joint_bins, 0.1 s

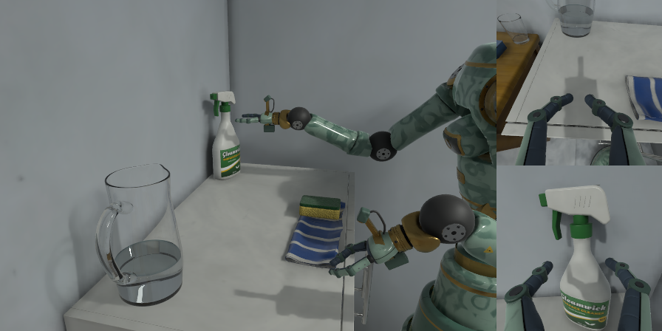R joints 45 10 -13 76 -8 -29 113, 643 -172 191, 100 -1 -3, -1 -100 0, 56, tips 0 -34 96, 0 33 97. L joints -19 27 38 128 49 -63 80, 335 366 80, 82 1 -57, 1 -100 0, 12, tips 0 11 97, 0 -11 97. Torso joints 379. Camera 331 870 415, 26 -91 -33, -96 -27 -1

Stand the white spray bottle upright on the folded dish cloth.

139 124 129 107 126 138 128 171 128 128 128 128 128 128 128 128 128 128 128 128 128 37 128 128 128 128 128 128 128
